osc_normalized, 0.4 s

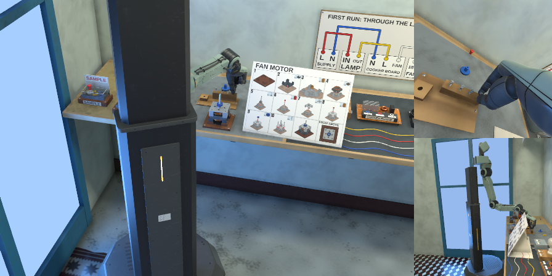R 405 -467 65, 4 -3 -100, 77 -63 5, 0, tips 19 46 149, 22 65 151, 8 53 78, -13 51 69. Base. Camera -1432 219 1183, 78 -24 -58, -28 -96 1

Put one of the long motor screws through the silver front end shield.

[0.000, -0.005, 0.031, 0.000, 0.000, 0.000, 1.00, 0.000, 0.000, 0.000, 0.000, 0.000, 0.000, 0.000, 0.000, 0.000, 0.000, 0.000, 0.000, 0.000, 0.000, 0.000]
